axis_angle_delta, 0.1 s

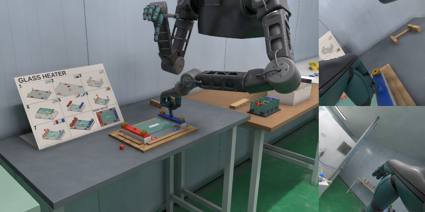R 420 41 448, 46 54 -70, 44 55 71, 96, tips 15 -12 123, 21 106 124, 4 106 125, -13 107 122. L 307 -23 77, 3 -17 -99, -25 95 -17, 0, tips 21 -43 80, 18 -41 122, 7 -43 74, -10 -40 66. Base. Camera 1048 1102 546, -50 -81 -31, -85 52 0

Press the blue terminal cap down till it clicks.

right position: -0.1 0.0 0.1
left position: -0.4 0.8 -2.6; rotation: 1.00 0.01 0.08 1.9; thumb: 0.0 -0.1 0.0; index: -0.2 -0.8 0.3; middle: 0.0 0.1 0.0; ring: 0.0 0.0 0.0
base: 0.0 0.0 0.0
